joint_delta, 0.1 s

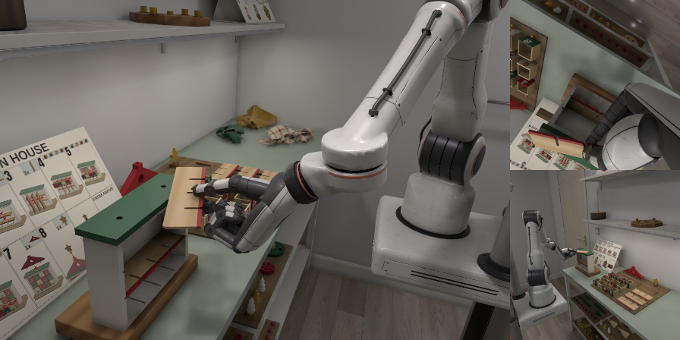R joints -66 15 116 -85 62 -78, 502 379 1107, 99 -12 -2, -2 4 -100, 0, tips 21 54 176, 24 73 178, 9 62 92, -14 58 82, -30 58 74. Torso joints 568. Base. Camera 232 948 1427, 27 -88 -38, -94 -32 7

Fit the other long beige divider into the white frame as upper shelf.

R463550448531576519500t501516495i503483493m500501498r500501499l500501498
